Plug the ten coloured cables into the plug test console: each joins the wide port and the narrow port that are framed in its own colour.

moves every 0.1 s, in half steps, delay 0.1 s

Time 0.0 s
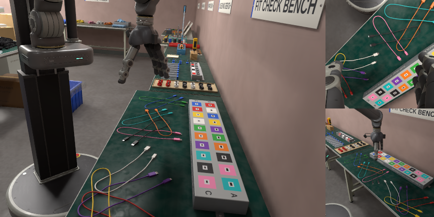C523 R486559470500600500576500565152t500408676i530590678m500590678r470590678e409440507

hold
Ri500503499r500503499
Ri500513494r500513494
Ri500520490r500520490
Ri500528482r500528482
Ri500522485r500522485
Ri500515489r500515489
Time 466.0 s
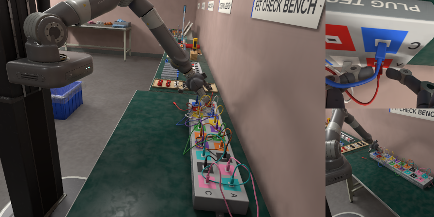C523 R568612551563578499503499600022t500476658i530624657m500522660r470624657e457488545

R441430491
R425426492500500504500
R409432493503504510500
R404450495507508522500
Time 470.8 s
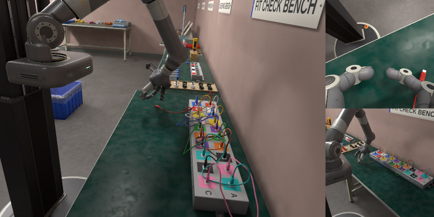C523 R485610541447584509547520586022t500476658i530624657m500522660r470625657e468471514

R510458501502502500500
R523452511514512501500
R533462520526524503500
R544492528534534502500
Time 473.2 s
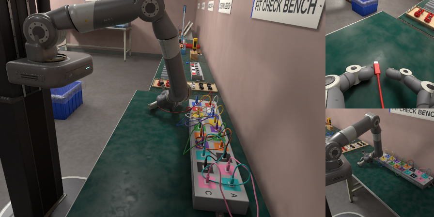C523 R503627561467556576585484549022t500476658i530624657m500522660r470625657e489499486

R500506500e501502510
Re500500502
hold
Rt500504500m500496500
Rt500505500m500495500
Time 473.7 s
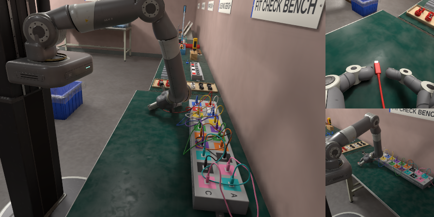C523 R503628561467556576586485549022t500477658i530624657m500522660r470625657e489500488

Rm500495500
Rt500504500m500495500
Rt500504500m500495500
Rm500495500
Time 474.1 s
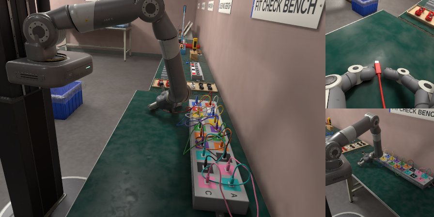C523 R503628561467556576586485549013t500480658i530624657m500516660r470625657e489500488

Rt500504500m500495500
Rt500505500m500495500
R502502500m500495500
Rt500501499m500498499
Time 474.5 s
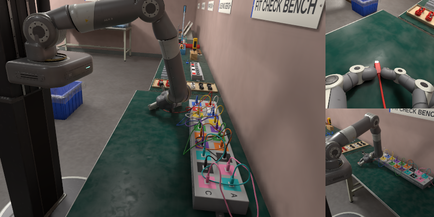C523 R503628561467556576586485549006t500482659i530624657m500511661r470625657e489500488

Rt500502497i500497503m500495496r500496503
Rt500504496i500493506m500492494r500493506
Rr500493506
Rt500506497i500492506m500492496r500492506
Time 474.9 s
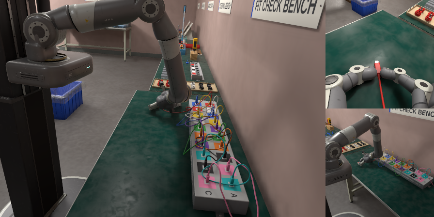C523 R503628562467556576586484549005t500482658i530620661m500511660r470621660e489500488

Ri500492506r500492506
Ri500492506r500492506
Ri500492505r500492506
R498498498t500507496i500492505m500490495
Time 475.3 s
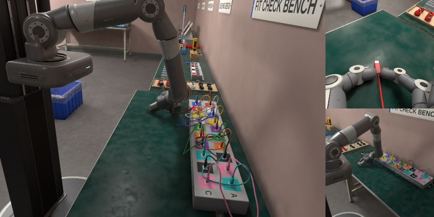C523 R503628562467556576586484549005t500482658i530613667m500511660r470618663e489500488

R500476498t500511494i500493504m500485491r500492506
R502450496498498498500t500512493i500492504m500483489r500492505
R507428490495498484500t500511494i500493504m500485491r500492505
R513416483492498468500t500508496i500493504m500489495r500492505
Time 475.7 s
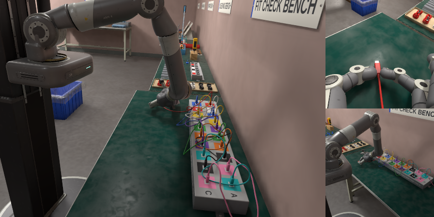C523 R503622561468557576585483549005t500482659i530604672m500511660r470610668e487494487

R519418477488496455500t500506497i500493503m500491496r500492505
R523426473483492445500t500506496i500496502r500493504
R524430471479490443500r500496502e422394502
R526434469475490445500i500499500r500498501
